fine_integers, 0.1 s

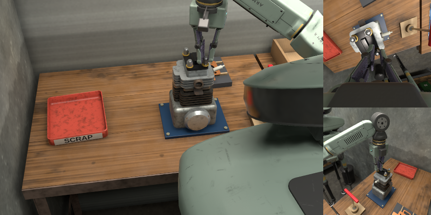R 689 -44 250, 0 -1 -100, -49 -87 1, 13. Base. Camera -134 288 846, 73 -19 -66, -26 -97 -2
68920,-4362,25027,30299,-7991,-17,1341,0,0,0

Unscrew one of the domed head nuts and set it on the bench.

69086,-3967,25227,31427,-295,129,768,-2,2,1
